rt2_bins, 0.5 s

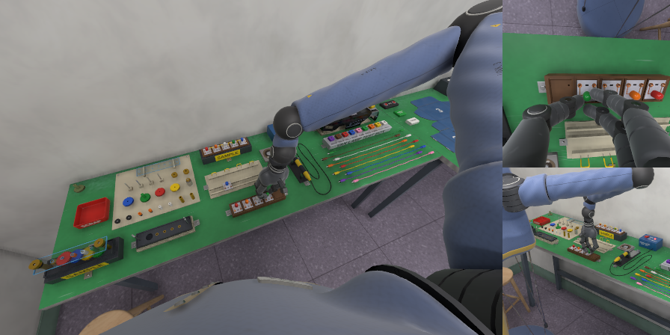R 523 -111 47, 6 11 -99, -24 97 9, 3, tips 0 -15 176, 15 15 178, -15 5 176. Base. Head -5 52. Camera 131 -12 730, 61 -5 -79, -8 -100 0

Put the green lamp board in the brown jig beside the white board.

0 128 128 127 128 128 128 242 128 123 129 128 134 130 128 131 128 128 128 128 128 128
